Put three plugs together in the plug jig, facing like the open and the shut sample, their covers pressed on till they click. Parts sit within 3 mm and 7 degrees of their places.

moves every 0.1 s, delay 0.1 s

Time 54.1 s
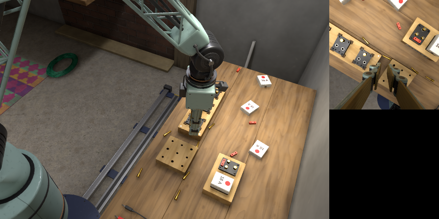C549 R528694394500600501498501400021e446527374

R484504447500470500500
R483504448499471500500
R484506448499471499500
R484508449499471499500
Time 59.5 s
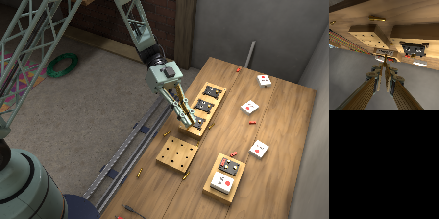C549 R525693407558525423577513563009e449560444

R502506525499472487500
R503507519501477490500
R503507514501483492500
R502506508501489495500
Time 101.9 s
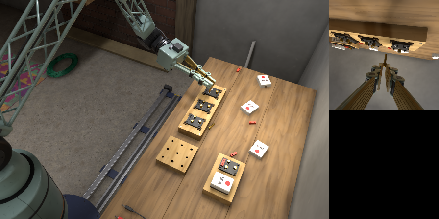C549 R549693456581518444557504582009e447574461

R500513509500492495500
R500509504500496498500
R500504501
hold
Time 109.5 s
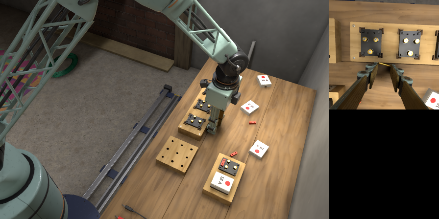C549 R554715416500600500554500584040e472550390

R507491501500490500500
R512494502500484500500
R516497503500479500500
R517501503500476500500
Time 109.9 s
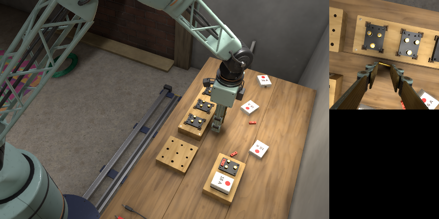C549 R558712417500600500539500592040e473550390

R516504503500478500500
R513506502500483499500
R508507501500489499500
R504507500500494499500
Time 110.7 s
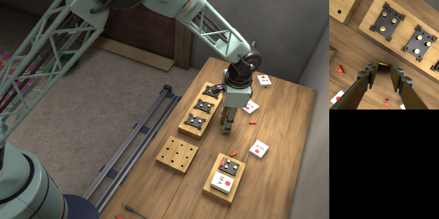C549 R565716418500600501506499600040e478556391

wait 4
R500500500500500500510
hold
hold
hold
R500496500
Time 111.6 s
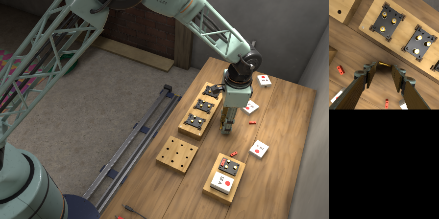C549 R565716418500600501506499600050e478556391

R500490500
R499486499500504500471
R499487499500511500500
R498490498500520500500
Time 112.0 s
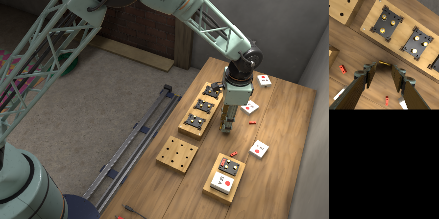C549 R565711418500600501510499599050e476553390

R497492496500528501500
R497493495501534501500
R497495495501537500500
R496497495501539500500
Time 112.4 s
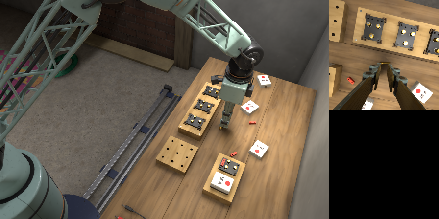C549 R564708416500600501552499585021e474551388

R496498495501539501500
R496499495501539501500
R496499496501539501500
R496500496501538501500
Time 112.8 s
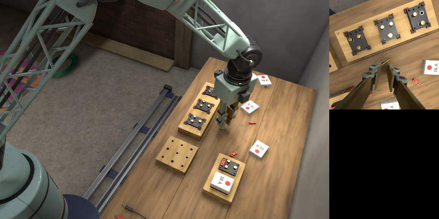C549 R562707414501600503591498542021e472549386

R497501495501536501500
R497502496501532501500
R498503497501526501500
R498504497500518501500
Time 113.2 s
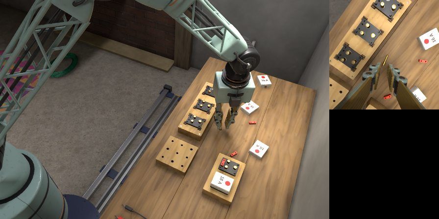C549 R560708412501600504600499492021e472548385

R499504498500511501500
R500503499500506501500
R500502500
hold
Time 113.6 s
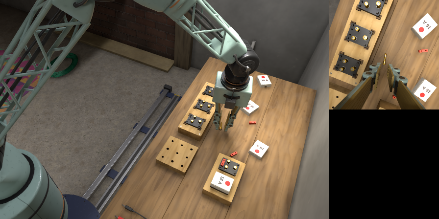C549 R560709412500600504597500476021e473549385

hold
hold
R499507500500501499500
R498514500
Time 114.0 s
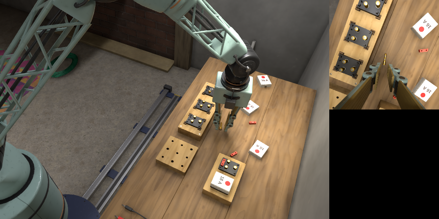C549 R560710412501600504597500476021e473549385

R499517500500501500500
R500513500
R500507500
R499502500
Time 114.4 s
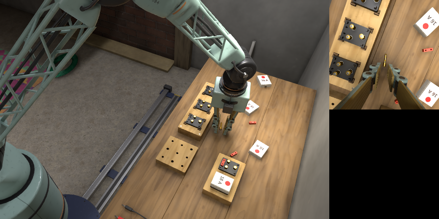C549 R560716412501600504597500475021e475551385

hold
R500500500500500500479
R500500500
hold
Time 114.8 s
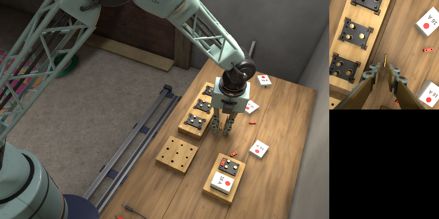C549 R560716412501600504597500475012e475551386

hold
hold
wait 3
R500493500
R500483502499499501500
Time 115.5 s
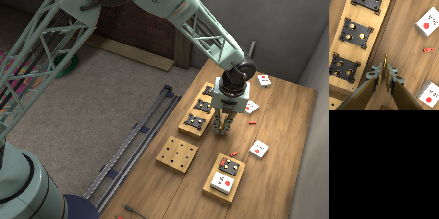C549 R559716412501600504597500475009e475551385

R500468507495495503500
R501458515489491505500
R500457526481486507500
R500462534474481508500
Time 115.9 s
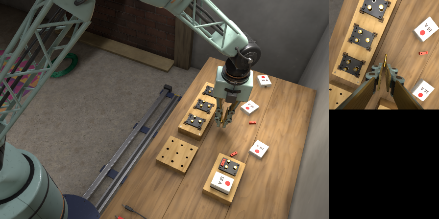C549 R559701416497600495599502484009e471549393

R499472538469479507500
R498480538468479504500
R497488537468478499500
R495491537469477495500
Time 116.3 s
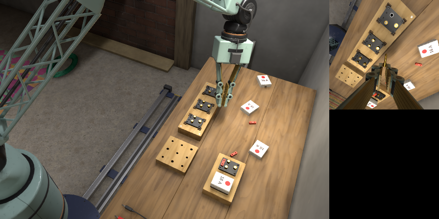C549 R559691429495591459599510509009e471559413

R494494537470476492500
R493498538470474488500
R492501537472472485500
R492503536475470482500
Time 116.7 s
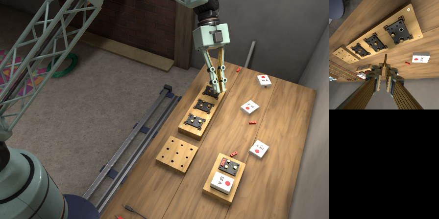C549 R556688446528562426590509542009e459570446

R492506533479470481500
R493510530483470481500
R493512527487472482500
R494514521492476485500
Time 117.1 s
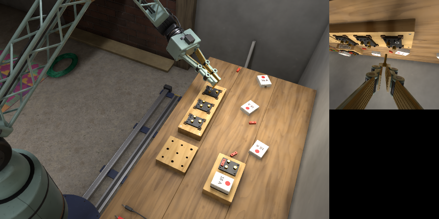C549 R553691459571526435566504575009e448575460

R496515515495482490500
R498514509497489495500
R499511505499495498500
hold
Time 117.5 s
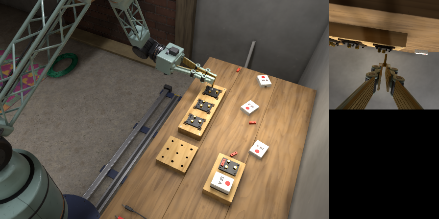C549 R551697465587511453547502588009e448580465

R500501500
hold
hold
R500502499
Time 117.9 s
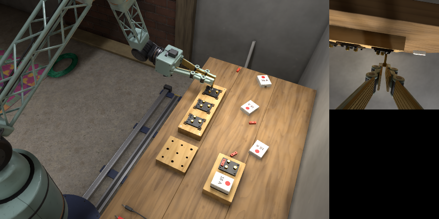C549 R551697465588512453547501588009e448580465

R500503499
R500506500
R500509500
R500512500
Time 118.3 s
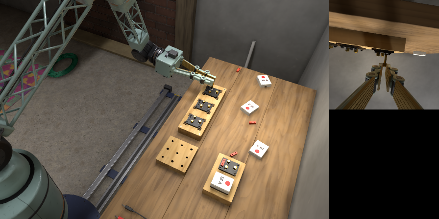C549 R551699465588512453547501588009e448582466

R500513500
R500511500
R500507500
R500503500
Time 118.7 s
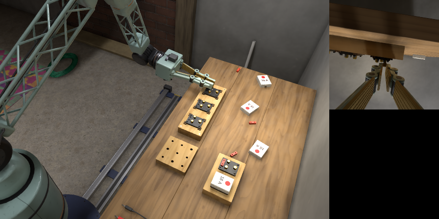C549 R551704465588511453547501588009e450586468

hold
hold
hold
R500500500500500500510
R500500500500500500505
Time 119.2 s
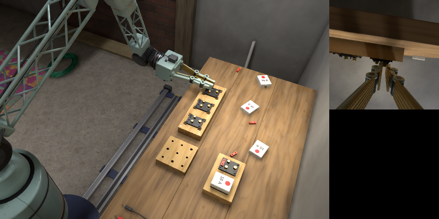C549 R551705465588512453547501588009e450586468

hold
hold
hold
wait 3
R500497499
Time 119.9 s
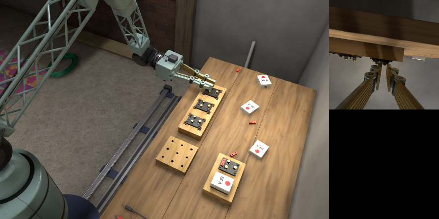C549 R551705465588512453547501588014e450586468

R500490499
R502484493500505504500
R505480484499513510500
R508481473498521517530
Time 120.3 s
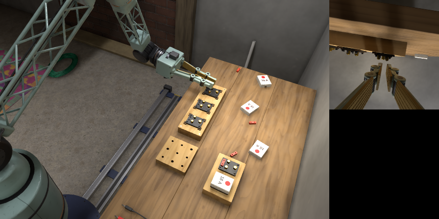C549 R552700463585514449551504586014e449583466

R510483466500525523500
R512487459504527526500
R513490454509526528500
R513493452514524527500
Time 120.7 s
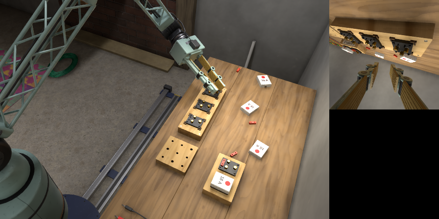C549 R557693445546544423575527560044e459574450

R513495451518520525500
R512498453520517521500
R511500453522514517500
R510502455523512513500
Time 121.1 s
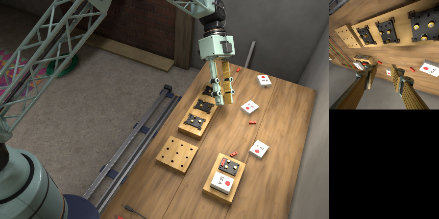C549 R562692426507573432579538549044e472568427

R509502455524510509500
R507506456525508506500
R506508455526507503500
R506511455526507500500
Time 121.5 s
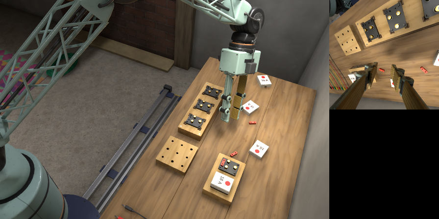C549 R566694407491592462581529550044e477559401

R506515455525506496500
R505521458523505493500
R502525466518504492500
R501527475513503493500
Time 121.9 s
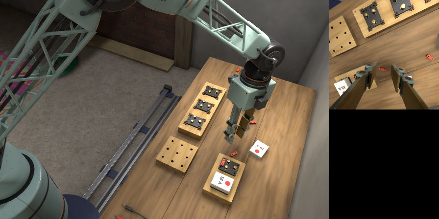C549 R568701391495599491586509550044e476552381

R500522487507502496500
R500515494
R499507500500500499500
hold
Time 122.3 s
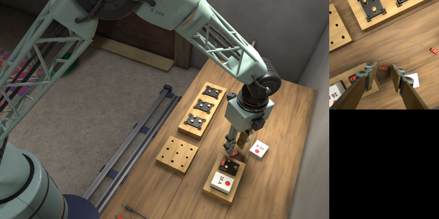C549 R568709386500600500587500549044e477551372

hold
hold
R500507500
R500513500
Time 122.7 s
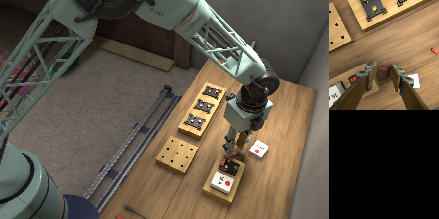C549 R568709386500600500587500549044e477550372

R500515500
R500511500
R500506500
hold
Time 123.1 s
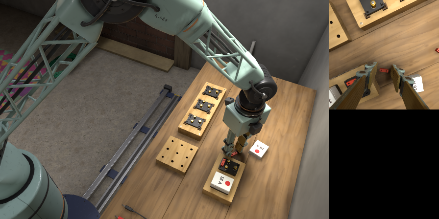C549 R568715386500600500587500549044e480553373

hold
R500499500500500500473
R500500500
hold
hold
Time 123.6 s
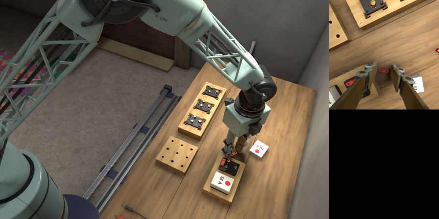C549 R568715386500600500587500549044e480553373

hold
hold
hold
hold
R500494500
